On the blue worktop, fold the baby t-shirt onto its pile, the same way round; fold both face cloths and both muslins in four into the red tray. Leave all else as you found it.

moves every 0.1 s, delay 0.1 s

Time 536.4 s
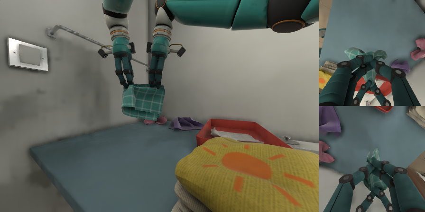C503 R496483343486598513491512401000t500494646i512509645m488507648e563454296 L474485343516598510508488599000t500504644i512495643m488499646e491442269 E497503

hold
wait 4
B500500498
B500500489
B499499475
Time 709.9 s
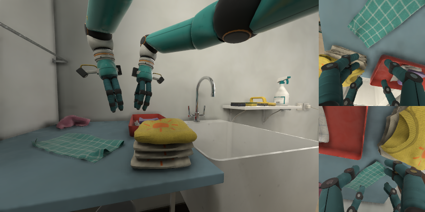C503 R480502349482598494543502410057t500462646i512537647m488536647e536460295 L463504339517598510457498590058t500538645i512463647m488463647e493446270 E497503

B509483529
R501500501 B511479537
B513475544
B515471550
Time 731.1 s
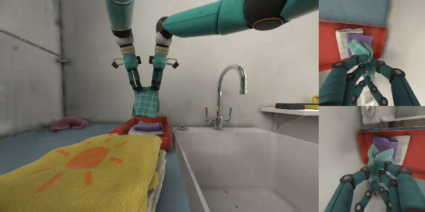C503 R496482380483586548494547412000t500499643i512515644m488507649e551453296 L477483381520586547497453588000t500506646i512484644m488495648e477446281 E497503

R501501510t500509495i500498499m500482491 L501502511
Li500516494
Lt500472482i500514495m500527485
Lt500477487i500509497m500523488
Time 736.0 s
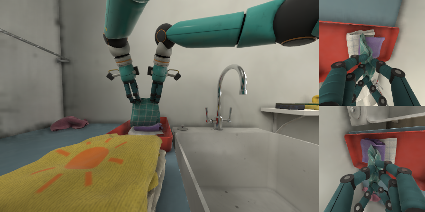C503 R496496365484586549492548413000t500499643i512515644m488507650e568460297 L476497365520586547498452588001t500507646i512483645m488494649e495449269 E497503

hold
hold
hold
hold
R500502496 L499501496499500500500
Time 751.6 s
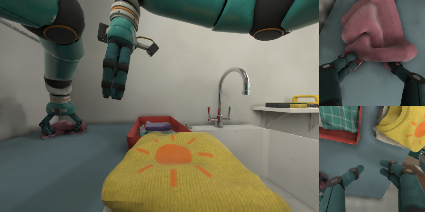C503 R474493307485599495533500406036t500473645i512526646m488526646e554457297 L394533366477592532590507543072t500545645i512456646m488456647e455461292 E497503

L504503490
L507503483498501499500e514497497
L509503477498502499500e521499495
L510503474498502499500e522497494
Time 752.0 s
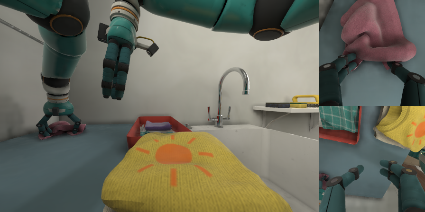C503 R474493307485599495533500406036t500473645i512526646m488526646e554457297 L397533360477592532590508542072t500545645i512456647m488456647e461459291 E497503

L510503474e518490493
L510503474498501498500e514486493
L510503473498502498500i500501500e514488493
L510504473498502499500e517494493
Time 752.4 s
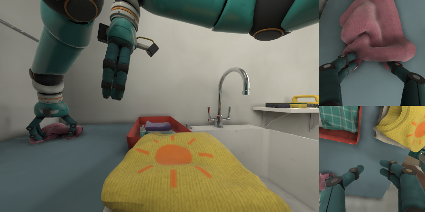C503 R474493307485599495533500406036t500473645i512526646m488526646e554457297 L400533349479593531591507540072t500544645i512456647m488456647e468454288 E497503

Re501496499 L511503473497501499500t500501501m500501500e517496493
L511503473497501498500
L511503473497502498500e515499493
L510504474i500501500e518506493
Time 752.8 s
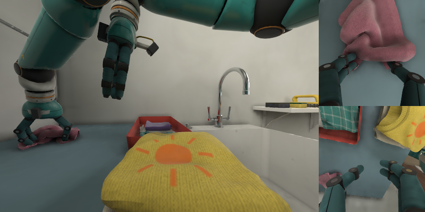C503 R474493307485599495533500406036t500473645i512526646m488526646e554456297 L404533339481594529592507538072t500545646i512456647m488456647e473452285 E497503

L510504474497501499500e519510493
L511504473497501499500i500502500e518513493
L511504473497502498500e518509492
L510504473497502498500t500500499e514502492
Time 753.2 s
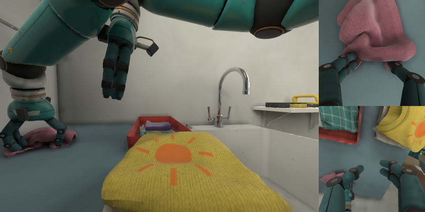C503 R474493307485599495533500406036t500473645i512526646m488526646e554456297 L408533327483595527593507536072t500545646i512456647m488456647e483455280 E497503

L510504473497502499500e512499492
L511504473497502499500
L511504473497501498500
L511504473497501498500i500501499m500500499
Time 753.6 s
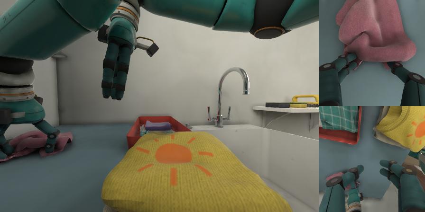C503 R474493307485599495533500406036t500473645i512526646m488526646e554456297 L412533317484596525594507533071t500545645i512456647m488457647e487454278 E497503

L510504473497502498500
L510504473m500499500e507493492
L510504473497501499500e508491491
L511504473497502499500t500500501i500500501e508494491
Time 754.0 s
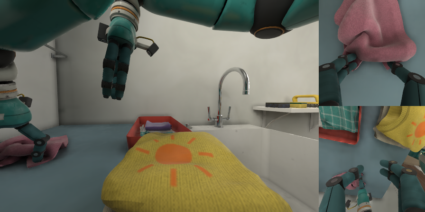C503 R474493307485599495533500406036t500473645i512526646m488526646e554456297 L416533305486596522595507531071t500545645i512457646m488457646e492452273 E497503

L511504473497502498500
L509504476
L507504482498501499500
L505505488498501499500t500501500
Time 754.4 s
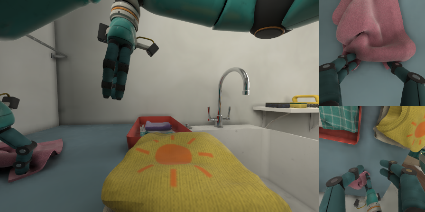C503 R474493307485599495533500406036t500473645i512526646m488526646e554456297 L420533296487597521595506529072t500544646i512456646m488456646e496451269 E497503

hold
hold
Li500502501
L501504498t500499500i500503500m500502500
R499501500 L501498497t500490500i500511500m500510500
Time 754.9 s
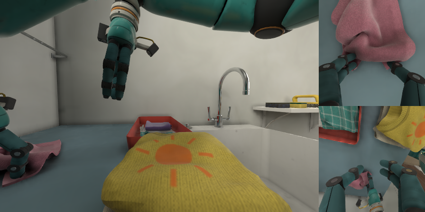C503 R474493307485599495533500406036t500473645i512526646m488526646e554456297 L420533295488597520596506529072t500544645i512456647m488456646e496451269 E497503

R497501500 L500490495t500488500i500512500m500512500
R495503499500501500500 L498484495499495499500t500488500i500512500m500512500
R493504497 L497481496499488497500t500498500i500501500m500502500
R492505497499501500500 L495483497499484496500t500486497i500511498m500511498
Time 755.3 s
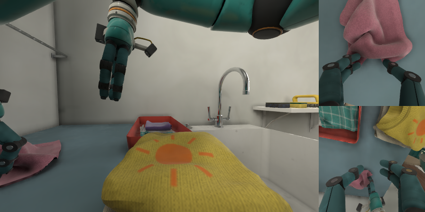C503 R473494306485599495533500405036t500473645i512526646m488526646e553456297 L420528293488598518594505534049t500533646i512467647m488467646e496448268 E497503

R491506498 L493486496499483496500t500496500i500505500m500504500
R490507497 L491489496498483497500t500489498i500509499m500508499
R490507497500501501500 L491491497498482497500t500503501i500500501m500500501
R490506497 L491492497499482496500e489492506
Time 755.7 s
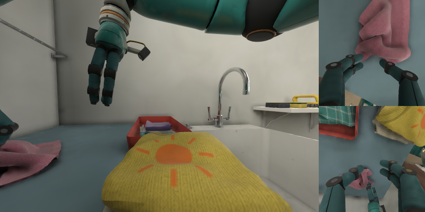C503 R469496305485599494532499405036t500473645i512526646m488526646e550457297 L416522291489599513582501557035t500525644i512473646m488473646e493443268 E497503

R490506496499501500500 L492493497499482496500e489490505
R490506496499501500500 L493494497499483497500i500499500
R490507497500501501500 L494495497498483497500
R489506497500501501500 L495495498499482496500
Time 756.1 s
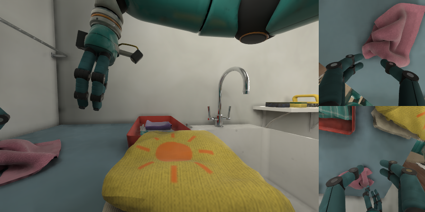C503 R464498303484598493530499405036t500473645i512526646m488526646e546459297 L413518290491599509565499576040t500529645i512472647m488472646e489440271 E497503

R490507497 L495496498499482496500
R489507497500501500500 L494496498499483496500
R489507496500502500500 L494496498498483496500
R490506496 L495497498498482497500e490497505
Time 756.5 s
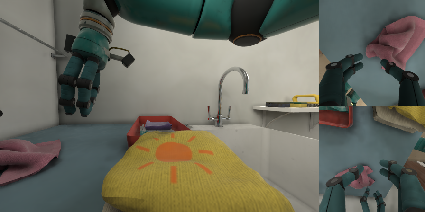C503 R459502302483598494528499404036t500473645i512526646m488526646e542460297 L411516289496600505539497592040t500529645i512472646m488472646e484439274 E497503

R490506497499501501500 L496498497499482497500
R489507497 L496498498499483496500
R489508496499501500500 L496500498499483496500
R489506497 L496499499499482496500
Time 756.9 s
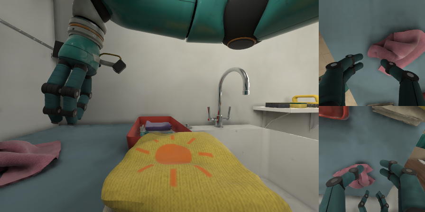C503 R455505300483598493527498404036t500473645i512526646m488526646e539462296 L409516288500600502516498599040t500529645i512472646m488472646e481439276 E497503

R489506497500501501500 L496499498499482497500
R490506497500501501500 L497499498498483497500
R490506496 L497499499499483496500e490499505
R490507496500501500500 L497500499499482496500
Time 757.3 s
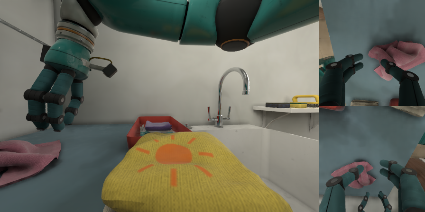C503 R450508299482598493526497403036t500473645i512526646m488526646e534464295 L408515287506600501486500599040t500529645i512472646m488472646e476439279 E497503

R489507497499502500500 L497500498499482496500e488492502
R491506497e493500497 L498500499499485497500
R493503498 L498499500499489498500
R496501499500500501500 L499500500499494499500
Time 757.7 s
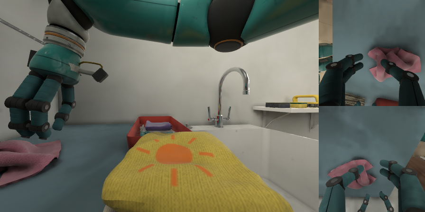C503 R446510298482598492524497403036t500473645i512526646m488526646e530464294 L407515287510600501464502593040t500529645i512472646m488472646e473437280 E497503

hold
hold
R497502497500501500500 L495498504500503500500t500502500i500498500m500498500
R493504494499501499500 L488496508501506501500m500497500
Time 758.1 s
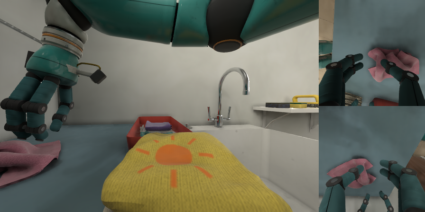C503 R445510297481598492524497403036t500473645i512526646m488526646e530464294 L406515287510599501463503593040t500529645i512472646m488472646e472438280 E497503

R488508491498502498500 L481495513501510502500t500502500i500498500
R485511489497503498500 L477494516501513502500e480495505
R484514489496503498500 L478494515500513502500
R483516490496503498500 L481494513500512502500
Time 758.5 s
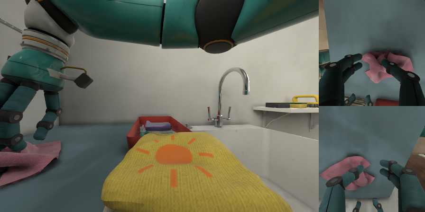C503 R439515293484598488520492402036t500473645i512526646m488526646e523467291 L397513294508600500480501598044t500531645i512470646m488470646e464436283 E497503

R483520490496503498500 L483494512501511502500
R483522491497503498500 L485496511501509502500
R485519493498502499500 L489497508501507501500
R489515496498501500500 L493498505500505501500
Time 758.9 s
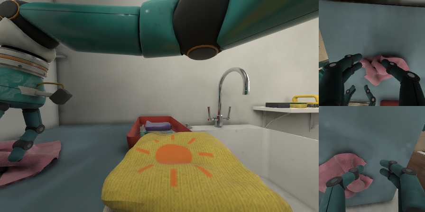C503 R433523289486598484516486402036t500473645i512526646m488526646e516471287 L391511298506600500493500600044t500531645i512470646m488470646e460436284 E497503

R494508498499501500500
L499500501
R500500500
L500500500
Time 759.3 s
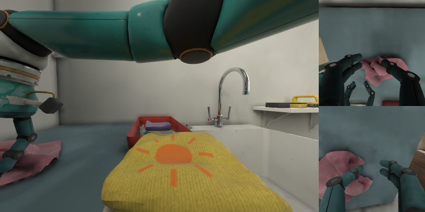C503 R430526288486598483514485402036t500473645i512526646m488526646e512473285 L390510299505600500496500600044t500531645i512470646m488470646e458436284 E497503

hold
R500502503
R499504505
R498507506
R498510506
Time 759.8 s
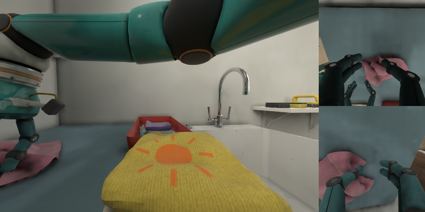C503 R430527290486598483514485402036t500473645i512526646m488526646e512474285 L390510299505600500496500600044t500531645i512470646m488470646e458436284 E497503

R498510504
R499507502
hold
R500501501
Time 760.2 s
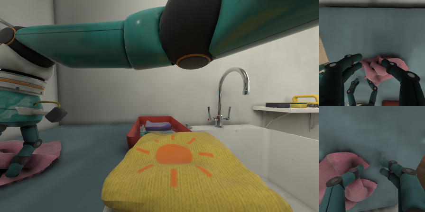C503 R430531291486598483514485402036t500473645i512526646m488526646e511476284 L390510299505600500496500600044t500531645i512470646m488470646e458436284 E497503

hold
hold
R500501500
R500502500
hold
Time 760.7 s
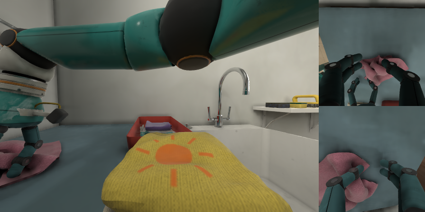C503 R430531292486598483514485402036t500473645i512526646m488526646e511476284 L390510299505600500496500600044t500531645i512470646m488470646e458436284 E497503

hold
R500502500
hold
R500502499
hold
R500502500
hold
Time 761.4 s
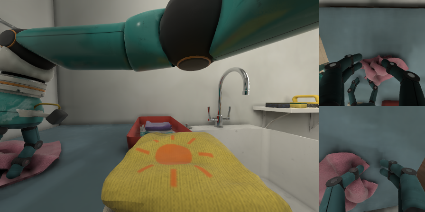C503 R429531292486598484514486402036t500473645i512526646m488526646e511476284 L390510299505600500496500600044t500531645i512470646m488470646e458436284 E497503

R500502499t500499501
R503502497499499499500
R507502494e506498505
R512503492500498498500
R516503491500497497500
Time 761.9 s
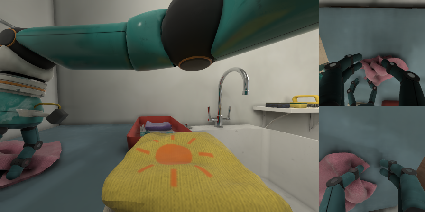C503 R431531291486598483515485402036t500473646i512526646m488526646e512475285 L390510299505600500496500600044t500531645i512470646m488470646e458436284 E497503

R518503493499497497500
R519503495499497497500
R519503498500497497500
R519503500500497497500
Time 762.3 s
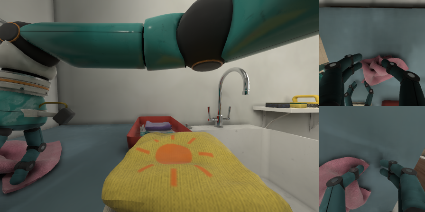C503 R438531287491598484520486403036t500473646i512526646m488526646e519475289 L390510299505600500496500600044t500531645i512470646m488470646e458436284 E497503

R519503501499498497500
R519503502499498497500
R516503502500498498500
R513503502500498498500
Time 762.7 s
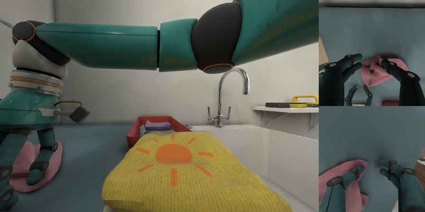C503 R445531288494598484522486404035t500474645i512526646m488526646e524475291 L390510299505600500496500600044t500531645i512470646m488470646e458436284 E497503

R508503501t500498501
hold
hold
R505503502
